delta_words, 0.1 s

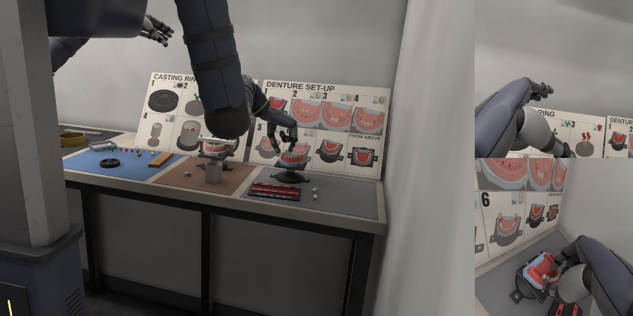R 149 314 1070, 15 99 3, 99 -15 6, 10, tips 15 29 124, 15 65 125, 6 43 74, -10 41 65, -22 39 59. L -221 15 1253, 81 55 18, 2 29 -96, 96, tips 15 12 123, 21 -106 124, 4 -106 125, -13 -107 122, -28 -104 102. Base. Camera 410, 1 31 95, 100 -3 0

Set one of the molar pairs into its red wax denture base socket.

R right 13 up 12 near 15 cw 3 tipleft 1 close 1t500500500i499500500m500500500r500499501l501500499 L right 0 B500500500
